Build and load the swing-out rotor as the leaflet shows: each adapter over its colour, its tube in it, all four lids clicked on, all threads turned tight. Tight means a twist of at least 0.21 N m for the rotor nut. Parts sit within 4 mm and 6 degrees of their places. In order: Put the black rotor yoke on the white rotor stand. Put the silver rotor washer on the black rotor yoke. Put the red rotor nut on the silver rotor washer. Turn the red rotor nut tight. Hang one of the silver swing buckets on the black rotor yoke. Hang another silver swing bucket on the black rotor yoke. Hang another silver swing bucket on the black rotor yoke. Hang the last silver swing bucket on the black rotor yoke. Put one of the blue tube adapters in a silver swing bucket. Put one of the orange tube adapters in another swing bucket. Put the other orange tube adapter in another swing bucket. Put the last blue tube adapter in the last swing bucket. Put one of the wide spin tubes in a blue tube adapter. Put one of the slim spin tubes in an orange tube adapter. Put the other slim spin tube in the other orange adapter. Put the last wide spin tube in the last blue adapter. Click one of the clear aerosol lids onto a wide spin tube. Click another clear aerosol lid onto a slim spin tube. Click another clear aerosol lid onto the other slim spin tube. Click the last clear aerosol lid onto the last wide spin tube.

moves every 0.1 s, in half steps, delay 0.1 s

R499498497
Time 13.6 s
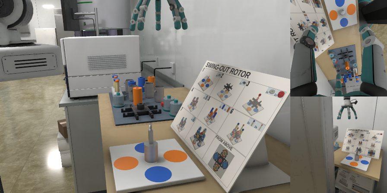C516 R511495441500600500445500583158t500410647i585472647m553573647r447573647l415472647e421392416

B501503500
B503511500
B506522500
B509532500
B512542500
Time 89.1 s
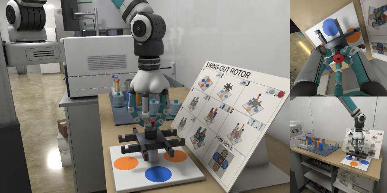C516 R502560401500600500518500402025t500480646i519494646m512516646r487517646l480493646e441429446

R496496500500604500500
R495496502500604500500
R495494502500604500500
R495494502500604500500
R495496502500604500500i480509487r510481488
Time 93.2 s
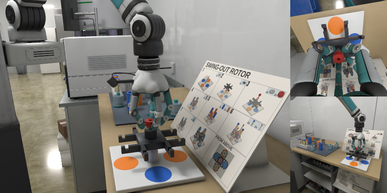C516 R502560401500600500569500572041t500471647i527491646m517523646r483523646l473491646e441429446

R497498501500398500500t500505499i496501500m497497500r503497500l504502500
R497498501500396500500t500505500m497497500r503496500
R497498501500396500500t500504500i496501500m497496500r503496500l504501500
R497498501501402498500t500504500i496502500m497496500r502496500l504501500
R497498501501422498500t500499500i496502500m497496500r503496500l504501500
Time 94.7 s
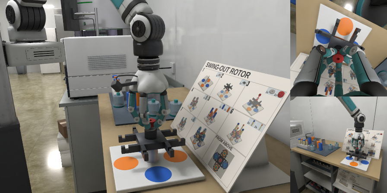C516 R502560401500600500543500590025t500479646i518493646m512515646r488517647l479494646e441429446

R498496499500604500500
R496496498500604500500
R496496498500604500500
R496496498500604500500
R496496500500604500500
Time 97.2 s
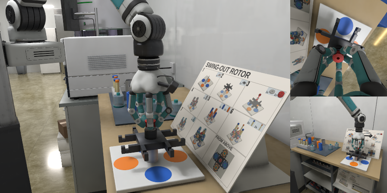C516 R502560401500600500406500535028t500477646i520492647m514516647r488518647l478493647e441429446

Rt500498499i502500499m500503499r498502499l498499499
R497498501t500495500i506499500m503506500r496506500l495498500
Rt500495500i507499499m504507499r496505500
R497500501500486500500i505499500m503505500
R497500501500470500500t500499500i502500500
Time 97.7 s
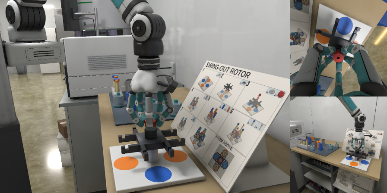C516 R502560401500600500407500536038t500472646i525491646m516521646r485522646l474492646e441429446

R499500502500442500500t500500501i500500501
R499498502501414498500m500500501
R497498501501400498500
R497498501500396500500
R497498501500396500500
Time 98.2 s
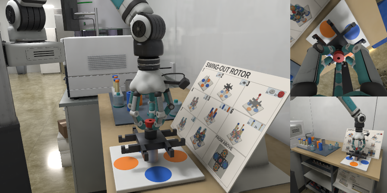C516 R502560401500600500403500475042t500471647i527491647m517523647r483523646l473491647e441429446

R497498501500396500500
R498498499501398498500
R500498500501398498500
R497498501500396500500
R497498501500396500500
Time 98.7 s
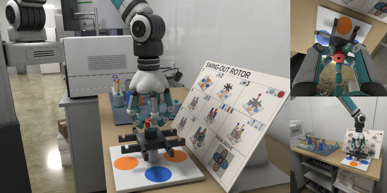C516 R502560401500600500467500405042t500471647i527491647m517523647r483523646l473491647e441429446

R499498502500396500500
R499498502500396500500
R497498501500396500500
R497498501500396500500
R497498501500398500500
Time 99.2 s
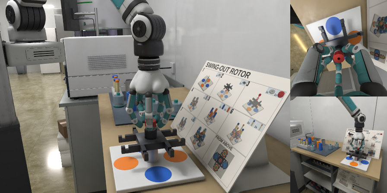C516 R502560401500600500561500421042t500471647i527491647m517523647r483523646l473491647e442429446

R499498502500398500500
R499498502500396500500
R497498501500396500500
R497498501500396500500
R497498501500396500500
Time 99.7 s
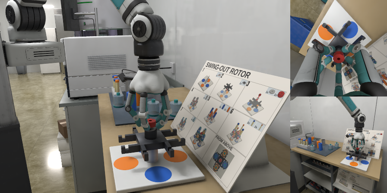C516 R502560401500600500600500508042t500471647i527491647m517523647r483523646l473491647e442429446

R499498502500396500500
R499498502500396500500
R497498501500398500500t500501500i499500500m499499500l501500500
R497498501500398500500t500505500i496501500m497496500r502497500l504501500
R498498499501396498500t500506500i495502500m497495500r502496500l505501500
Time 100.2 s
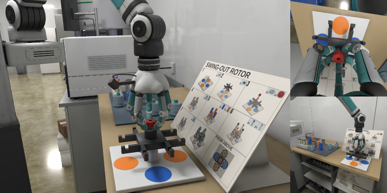C516 R502560401500600500549500587041t500472647i527491647m517523647r483523646l473491647e442429446

R498498499501396498500t500506500i495502500m496495500r502496500l505502500
R497498501500396500500t500506500i495502500m496495500r503496500l505502500
R499498502500408500500t500506500i495502500m496495500r503496500l505502500
R499498502500428500500t500501499i495502499m499499499r503496500l500500499
R497498503500464500500t500503499i498501499m498496498r501498499l503501499
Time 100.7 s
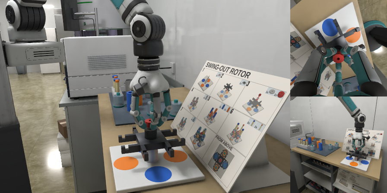C516 R502560400500600500457500590029t500479648i521493647m513518648r486519647l478493647e441429446

R497498503500504500500t500509496i491503495m493490494r506492495l511504495
R499498502500544500500t500515493i484505491m489484490r511487491l519507491
R499498502500578500500t500518490i479507487m486481487r513483488l522508487
R497498503500598500500
R497498503500604500500m484482487r510482489l521505488
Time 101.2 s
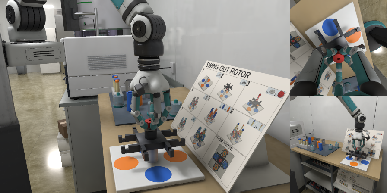C516 R502560400500600500472500596026t500480647i519493646m513516647r489518646l480494647e441429446

R497496503500604500500t500516491i481508488
R497496501500604500500m484483487l521504488
R497496501500604500500
R497496501500604500500
R497496501500604500500
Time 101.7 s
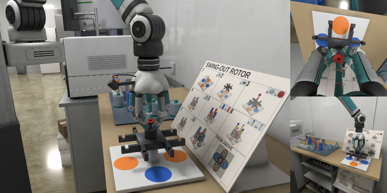C516 R502561401500600500564500576025t500480647i519494646m512516647r488518646l480494647e441429446

R497496501500604500500
R497496501500604500500
R497496501500604500500
R498496499500604500500
R498496499500604500500r510482489
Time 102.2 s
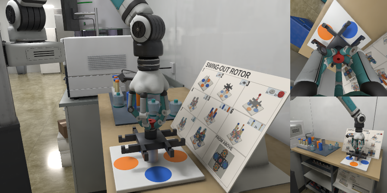C516 R502561401500600500598500478025t500480647i519494646m512516647r488518646l480494647e441429446

R498496499500604500500
R496496498500602500500
R496496500500602500500
R496496500500604500500
R496496500500604500500
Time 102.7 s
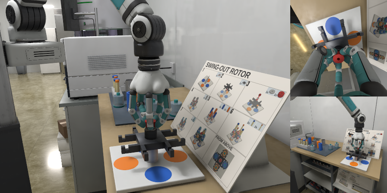C516 R502561401500600500545500411025t500480647i519494646m512516647r488518646l480494647e442429446

R496496500500604500500
R496496500500604500500
R494496500500604500500i481508489m484483487r509481489l521504488
R494496500500604500500
R495496502500604500500
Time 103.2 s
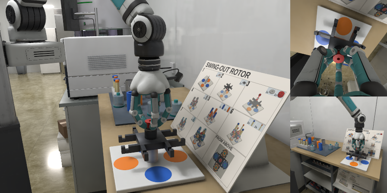C516 R502561401500600500450500413025t500480647i519494646m512516647r488518646l480493647e442429446

R495496502500604500500
R495496502500604500500
R495496502500604500500
R495496502500598500500t500511495i487505493m489489492r506488493l514503493
R495496502500578500500t500503499i497501499m497497499r502497499l504501499
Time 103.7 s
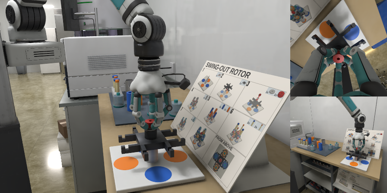C516 R502561400500600500400500494025t500480647i519494646m512516647r487517646l480493647e442429446

R497496503500554500500t500499500i501500500m501500500r500501500l499500500
R497496503500526500500m500501500
Rt500500499i501501499m500501499r499500499l500500499
Rt500500499i500501499m500501499r499501499l500500499
R497498501500500500500t500497499i503500499m502503499r497503500l497499499
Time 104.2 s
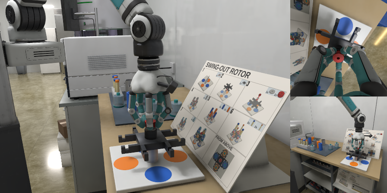C516 R502560401500600500407500536030t500477647i521493647m513518647r487518646l478492647e441429446

Rt500493499i507498500m504506500r496506501l493498500
R497498501500496500500r497505501
R497498501500482500500t500497499i504499500r498502500l497499500
R499500502500464500500t500500501
R499500502500434500500t500501500l501501500
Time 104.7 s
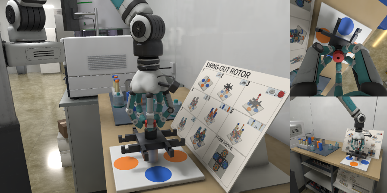C516 R502561401500600500404500527042t500471646i527491646m517523647r483523646l472490647e441429446

R498498499500408500500
R498498499500398500500
R497498501500396500500
R497498501501396498500
R499498502501398498500
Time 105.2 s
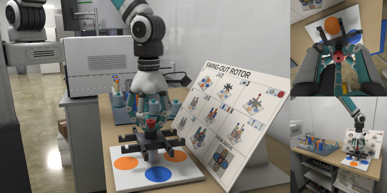C516 R502561401500600500418500442042t500472646i527492646m517524647r483523646l473491647e442429446

R499498502500398500500
R497498501500396500500
R497498501500396500500
R497498501500396500500
R499498502500396500500
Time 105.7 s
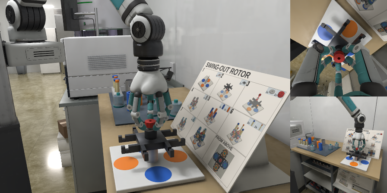C516 R502561401500600500503500400042t500472646i527492646m517524647r483523646l473491647e441429446

R499498502500398500500
R497498501500398500500
R497498501500396500500
R497498501500396500500
R499498502500396500500
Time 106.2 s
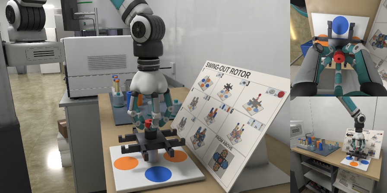C516 R502561401500600500585500447042t500472646i527492646m517524647r483523646l473491647e441429446

R499498502500396500500
R497498501500398500500
R497498501500398500500
R497498501500396500500
R497498501500396500500
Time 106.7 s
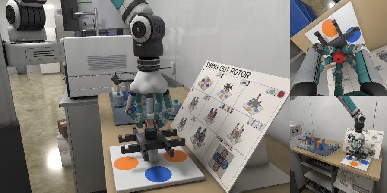C516 R502561401500600500591500541042t500472646i527492646m517524647r483523646l473491647e442429446

R497498501500396500500
R499498502500396500500
R499498502500398500500
R497498501501398498500
R497498501501396498500
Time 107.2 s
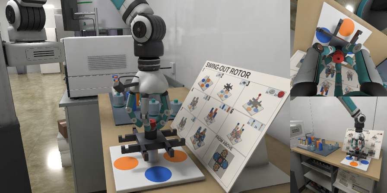C516 R502561401500600500516500599042t500472646i527492646m517524647r483523646l473491647e442430446

R498496499498398499500t500501500m499499500l501500500
R498496499498414499500t500504500i496501500m497496500r502497500l505501500
R499498502500436500500t500505500m496495500r503497500
R499498502500464500500t500505500l505502499
R497498501500486500500t500505500i496501500m496495499r503497500l505502499
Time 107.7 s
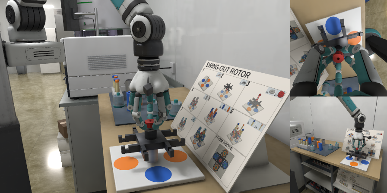C516 R502561401500600500442500581034t500476646i524492646m515520647r485521646l477492647e442429446

Rt500505500i496501500m496495499r503497500l505502500
Rt500499500i496501500r502497500l500501500
R497498501500502500500i496501500m500500499r503496500l500500499
R497500501500514500500t500499499i496501500m500500499r499500500
R497500501500530500500t500511495i488504494m492488493r508490493l515505493
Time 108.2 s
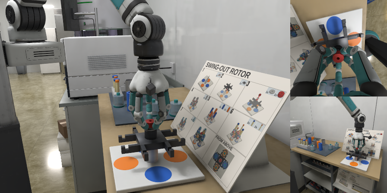C516 R502560401500600500441500581029t500476647i520493647m513518647r487518647l477492647e441429446

R499498502500554500500t500522488i474509482m482476482r517477482l530510482
R499498502500578500500t500526484i468511475m479471475r520472475l536511475
R497498501500592500500t500523487i471511478m480474478r517474479l532509478
R497496501500594500500t500525485i468512475m478472474r518471476l535509475
R497496501500594500500t500527482i466513471m476470470r520469472l538510470
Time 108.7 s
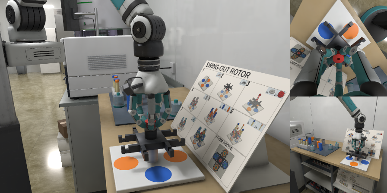C516 R502561401500600500502500600024t500480646i518493646m512515646r489517645l480495646e442430446

R497496501500594500500t500528481i464513469m475468468r521467470l539510469
R497496501500594500500
R497496501500596500500l539510468
R497496501500596500500
R497496501500594500500
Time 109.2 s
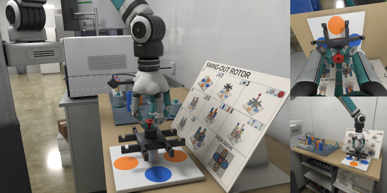C516 R502561401500600500580500560024t500480646i518493646m512515646r489517645l480495646e442429446

R496496500500594500500
R496496500500594500500
R496496500500594500500i465514469r520467470l540509468
R496496500500594500500
R496496500500594500500
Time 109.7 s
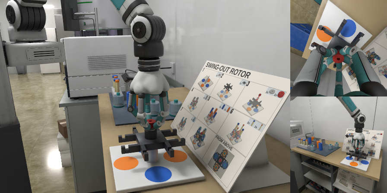C516 R502561401500600500597500476024t500480645i518494646m512515646r489517645l480495646e442429446

R496496500500594500500
R496496500500594500500
R496496500500596500500m474469467
R496496500500596500500
R496494500500594500500
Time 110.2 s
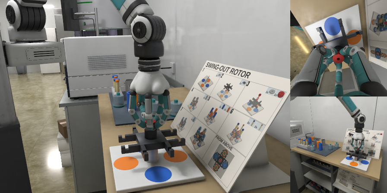C516 R502561401500600500541500409024t500480645i518494646m512515646r489517645l480494646e442430446

R496494500500594500500
R495494502500594500500
R495494502500594500500
R495494502500594500500
R495494502500594500500
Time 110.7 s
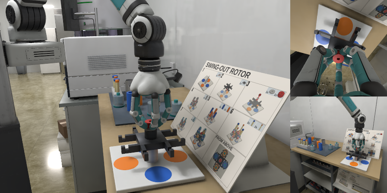C516 R502561400500600500454500411024t500480646i518494646m511515646r489517645l480494646e442430446

R495494502500594500500i465514470r519467471
R495494502500596500500
R495494502500596500500
R495494502500594500500
R497494503500592500500
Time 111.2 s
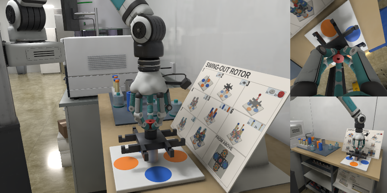C516 R502561400500600500402500481024t500480646i518494646m511515646r488516645l480494646e442430446

R497494503500580500500
R497494503500562500500
R497494503500536500500
R497494503500514500500t501529480r520468471l540510467
hold
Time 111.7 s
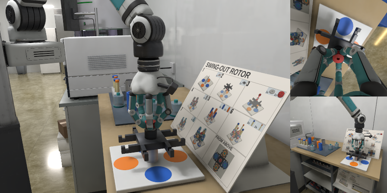C516 R502561400500600500407500536023t500480646i518494646m511515645r488516645l480494646e441429446

hold
R497498501500500500500
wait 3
Rt501521487i474510481m481476479r515476482l530508479
Rt500506497i492503496m494492495r505492496l510503495
Rt500499500i500500501m500500501r500500501l500500501
Ri501500500m500501500r500501500l500499500
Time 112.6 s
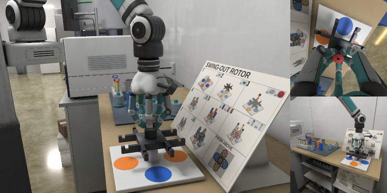C516 R502561400500600500407500537024t500479646i518494646m511516646r488517646l480494646e442430446

Rt500500499r500500499l500500499
Rt500500499i500500499m500500499r500500499l500500499
Rt500498499i502500499m501502499r498502499l498499499
Rt500495500i507499500m504506500r496504500l495498500
Rt500494501i508498500m505507500r496505500l495498500
Rt500496501i505498501m504505501r497503501
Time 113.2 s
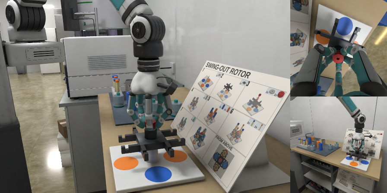C516 R502561400500600500407500537032t500475645i522493646m513519646r486520646l476492646e442430446

R499496502500496500500m502502501
R499496502500482500500
R499496502500462500500
R497496501500434500500l501500500
R497496501500412500500
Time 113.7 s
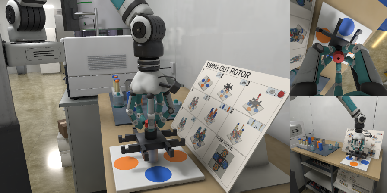C516 R502561401500600500403500523042t500471646i527491647m517523647r483523647l472491646e442430446

R497498501500404500500
R497498501500402500500
R497498501501400498500
R499498502501400498500
R499498502500402500500
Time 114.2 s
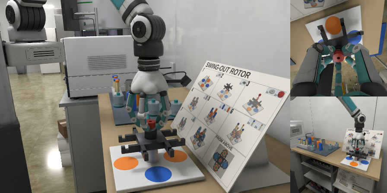C516 R502561401500600500421500438042t500471646i527491647m517523647r483523647l473491646e441429446

R497498501500402500500
R497498501500402500500
R497498501500400500500
R499498502500400500500
R499498502500406500500t500502500i498501500m498498500r501499500l501501500
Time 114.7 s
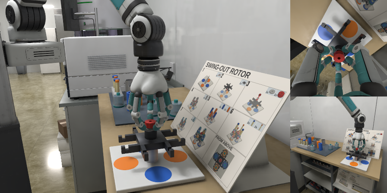C516 R502561401500600500504500400042t500471646i527491647m517523647r483523647l473491646e442429446

R497498501500424500500t500505500i495502500m497496500r503496500l504502500
R497498501500444500500m497496500
R498498499500470500500t500505500i495502500m497495500r503496500l504501500
Rt500505500i495502500m497495500r503496500l504501500
Rt500505500i495502500m497495500r503496500l504501500
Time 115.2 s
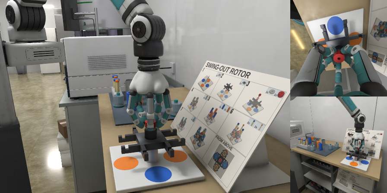C516 R502561401500600500562500421032t500476646i523492647m514520647r485519647l477493646e442429446

Rt500499500i500500499m499499499r503496500l504501500
R497498501500504500500t500499500i500500499r501500500l505501500
R497500501500518500500t500509496i488504494m492489494r507491494l509503495
R497500503500536500500t500520490i473509484m483477484r515479484l523508485
R498498504500558500500t500524486i467511478m479473478r518474478l529509479
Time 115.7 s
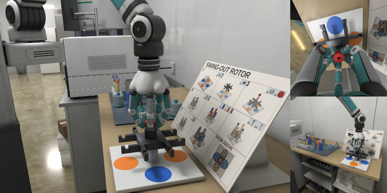C516 R502561400500600500557500418028t500478647i522492647m514518647r488517647l481494647e442430446

R497498501500576500500t500522487i469511479r517474479
R497496501500584500500l528507480
R497496501500584500500r517475480
R497496501500584500500l528507481
R497496501498586499500i470512479
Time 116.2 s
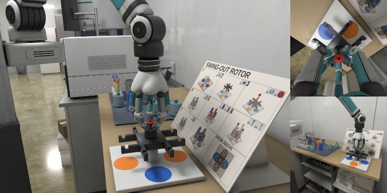C516 R502561401500600500492500400024t500480646i519493646m513516647r489516646l481495646e442430446

R497496501498586499500m479475478r516474480l528506481
R498496499500580500500t500524484i467514475m476473474r517471476l531506477
R498496499500560500500t500527482i464516471m473470470r518468473l534506474
R498496499500538500500t500529480i461518467m471469466r519466469l537506470
R497498501500484500500i462519466m470469465
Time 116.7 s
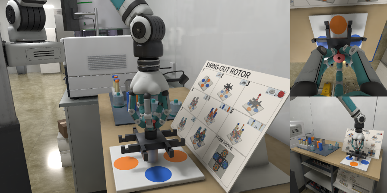C516 R502561401500600500428500430024t500480646i519490646m515515646r491517646l482497645e442429446

Rm469470466r517465470l537504471
hold
hold
hold
R497498501500534500500
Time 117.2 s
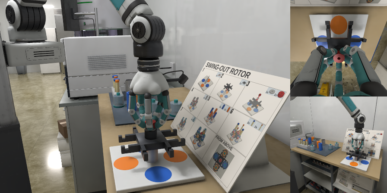C516 R502561401500600500433500425024t500480646i519492646m513516646r490516646l482495645e442429446

R497498501500562500500
R497498501500546500500
R497498501500518500500t500529479i462520466m469470465l537504471
hold
Ri462522466r516464470l537502471
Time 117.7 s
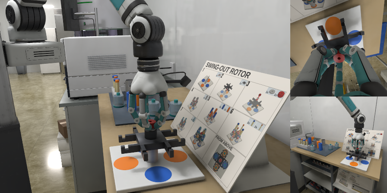C516 R502561401501600500415500448024t500480646i519491646m515515646r492517646l482496645e442429446

Rt500523486i468515476m476474476r515473479l530502480
R498496499t500508496i488507494m490491494r505489495l511501495
R498496499502500501500t500499500i499500500m500500501r500500501l500501500
R498496499i501500500m500501500r499500500l499500500
R497496501500500500500t500500499r500500499
R497498501t500500499i501501499m500501499r500500499l501499499
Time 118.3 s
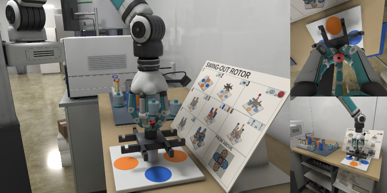C516 R502561401500600501415501447028t500478647i520489647m516516648r491519647l480496646e441430446

Rt500498499i502500499m501502499r499502499l499499499
Rt500494499i506500499m503507499r494505499l494496499
Rt500492500i508501500m502508500r493505500l492495500
Rt500495501i505501500m501506500
R497494501l496498501
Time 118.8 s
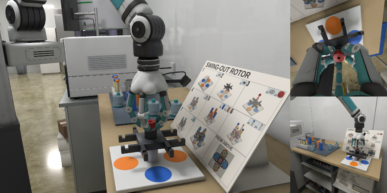C516 R502561401500600501415500447041t500471646i527490646m518522646r485523646l474492645e441429446

R498476504t500496501i504499500m501504500r496503501l496498501
R499458513t500493500i507498500m503506500r495506500l493497500
R498454542500498500500t500491500i509498500m505508500r494508500l491497500
R497460575500494500500l493498500
R500472595500492500500
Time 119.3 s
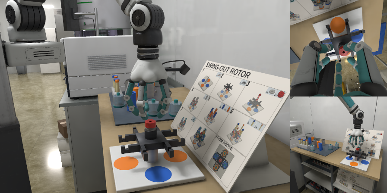C516 R502553407500600500416501446058t500463647i535488646m522530646r479530646l465489646e439424450

R500486604500492500500
R499498606500494500500
R499502606502494501500
R499504606502492501500
R499504606500492500500
